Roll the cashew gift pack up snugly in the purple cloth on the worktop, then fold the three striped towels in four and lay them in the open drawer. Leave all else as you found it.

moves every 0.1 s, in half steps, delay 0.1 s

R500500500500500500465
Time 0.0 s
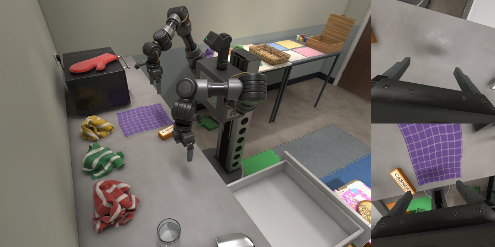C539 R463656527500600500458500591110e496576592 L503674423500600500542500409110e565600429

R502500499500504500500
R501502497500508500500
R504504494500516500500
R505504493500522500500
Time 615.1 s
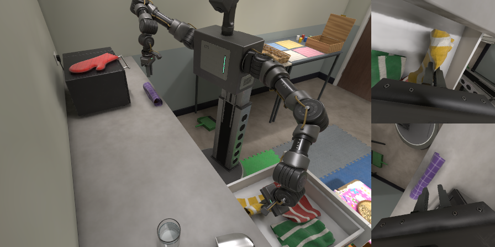C539 R449659575500600500471500404024e436569631 L588717383484593534461463584004e617617411

L516538465500500500500e441552498
L515540468e437556500
L514540466e438560506
L515540468
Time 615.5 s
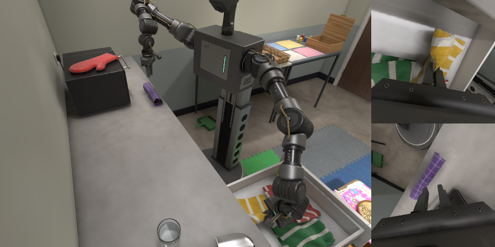C539 R449660575500600500471500404024e435569631 L591725376484593534461462584004e606627411

L514536473
L510532479
L506526486
L504520489
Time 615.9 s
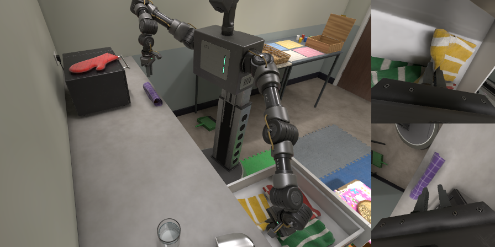C539 R449659575500600500471500404024e436569631 L593732371484593534461463584004e597640414

L504510494
hold
L500500500
hold
hold
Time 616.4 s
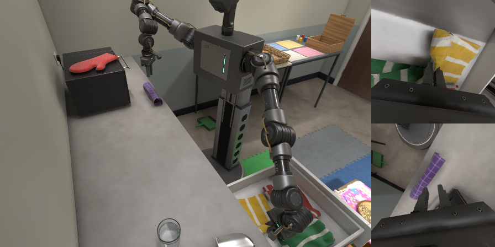C539 R449659575500600500471500404024e436569631 L594734370484593534461463584004e596645415

L500500500500500500531
hold
hold
hold
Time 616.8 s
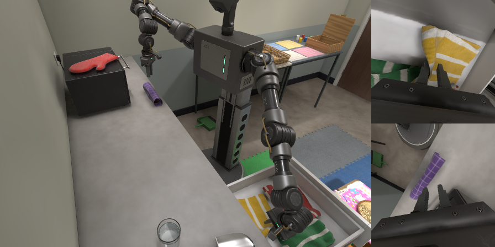C539 R449659575500600500471500404024e436569631 L594734370484593534461463584027e596645415

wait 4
L502498499
L504492496497500499500
L507486492495500498500
L509480487494500496500
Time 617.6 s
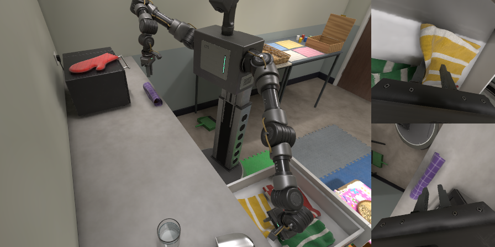C539 R449659575500600500471500404024e436569631 L594734369484593533461463584035e596645415

L513472485491500495500
L514464484488500495500e514448482
L513456487490500494500e523438484
L513452489491500495500e526442485
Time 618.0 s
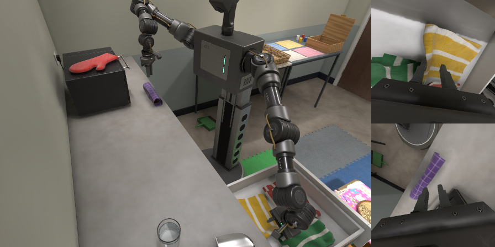C539 R449659575500600500471500404024e436569631 L596730367486595528460469586035e598638413

L511452495494500496500e532442489
L507452501494500496500e543442492
L504452507494500496500
L500452513494500496500
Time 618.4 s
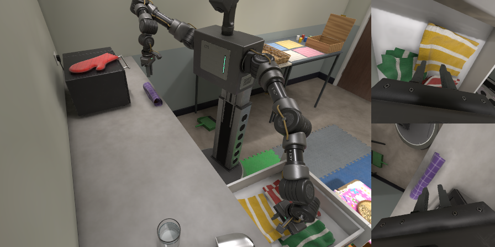C539 R449659575500600500471500404024e436569631 L598720365490597522459476588035e605626410

L500452518495502498500
L500452518495502498500
L500454518496500497500
L500454518496498497500
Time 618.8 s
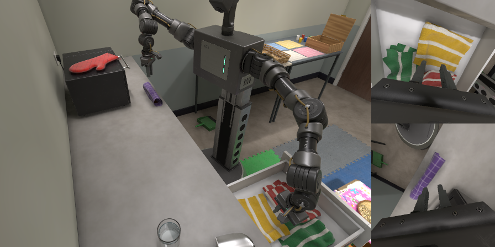C539 R449659575500600500471500404024e436569631 L598711367491598518459480589035e618615411

L500454518496500497500
L502454517495500498500
L500454518495500498500
L500454518496500497500
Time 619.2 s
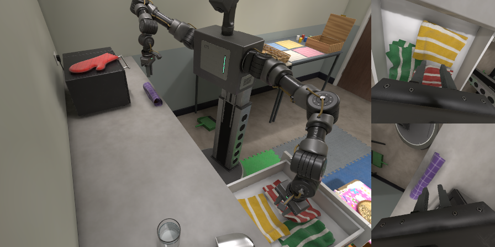C539 R449659575500600500471500404024e436569631 L598702371493599515458484589035e627610414

L500454518496500497500
L499454516495500498500
L499458516495500498500
L500462513496500497500
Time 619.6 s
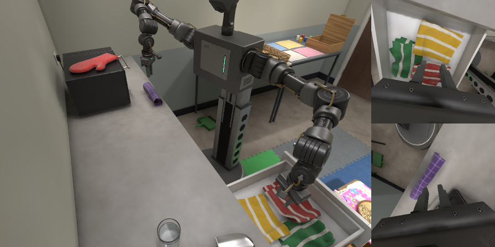C539 R449659575500600500471500404024e436569631 L598691374495599511458488590035e634607416

L501470511498500496500
L500478509
L499486507499500498500
hold
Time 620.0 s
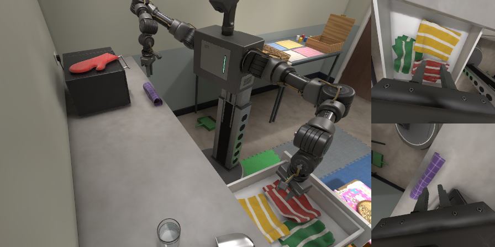C539 R449659575500600500471500404024e436569631 L599685377496600508458491590035e637605418

hold
hold
hold
hold
B500500509
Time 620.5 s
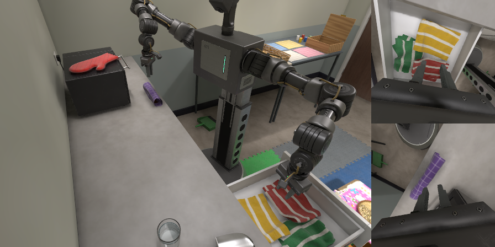C539 R449659575500600500471500404024e436569631 L599684377497600508458491590035e637604418

B500500526
L504500500 B500500544
R503498496 B500500556
R504498496 L506502499 B500500559
